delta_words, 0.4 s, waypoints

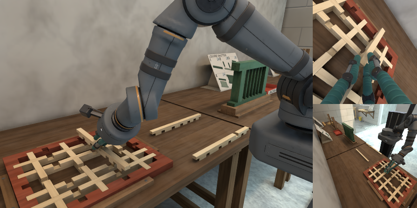R -179 327 607, -50 64 58, -43 -77 47, 21. Base. Camera 397, 0 31 95, 100 -1 0

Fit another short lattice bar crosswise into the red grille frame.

R left 1 down 5 near 1 tipaway 0 close 12 B500500500
